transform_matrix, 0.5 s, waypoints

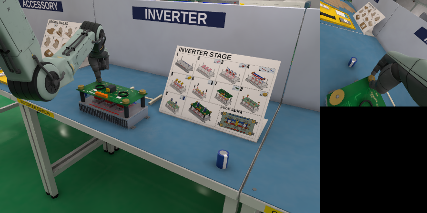R 594 262 124, 3 2 -100, 79 61 4, 6, tips 15 39 148, 22 74 149, 8 54 76, -13 52 67. Base. Camera -118 -542 517, 74 49 -46, 55 -84 0
matrix: -0.613 0.790 0.028 0.594 0.790 0.612 0.024 0.262 0.002 0.037 -0.999 0.124; gripper: 0.006; thumb: 0.015 0.039 0.148; index: 0.022 0.074 0.149; middle: 0.008 0.054 0.076; ring: -0.013 0.052 0.067
base: 0.000 0.000 0.000

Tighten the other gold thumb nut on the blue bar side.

matrix: -0.520 0.854 0.038 0.595 0.854 0.519 0.022 0.260 -0.001 0.044 -0.999 0.123; gripper: 0.000; thumb: 0.030 0.081 0.128; index: 0.029 0.037 0.130; middle: 0.008 0.053 0.076
